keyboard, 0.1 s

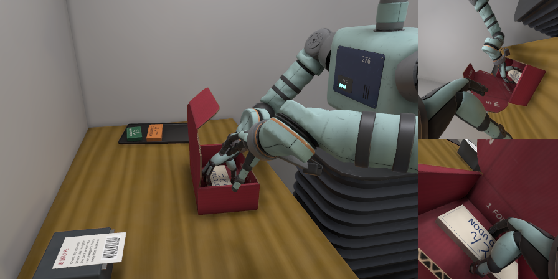R 35 466 745, 1 100 0, -99 1 -14, 58, tips 13 4 105, 18 74 105, 3 74 105. L 45 292 521, -46 87 19, 10 27 -96, 81, tips 13 11 103, 18 -89 104, 3 -90 105. Base. Camera 481, 0 40 91, 100 0 0

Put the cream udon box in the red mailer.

R> z12 middle 0 1 0
